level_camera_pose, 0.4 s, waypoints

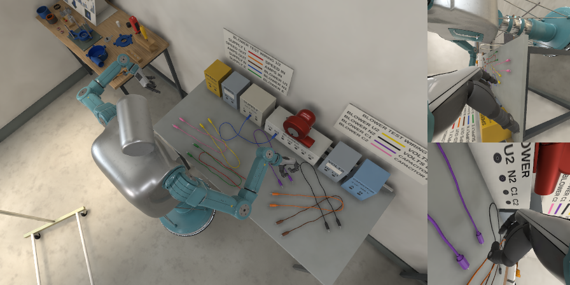R 265 1303 388, 26 77 -58, 91 1 41, 12, tips 17 28 107, 17 66 108, 7 44 74. L -478 1213 949, 60 77 23, -36 0 93, 72, tips 15 12 123, 15 -105 124, 6 -44 74. Base. Camera 1358, -10 91 41, 99 11 0
R566826347526577442591501541012t500500500i500500500m500500500 L380803487560577523464500593072t500500500i500500500m500500500 B500500500

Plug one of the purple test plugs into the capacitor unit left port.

R568829345525577441592500540013i500499500
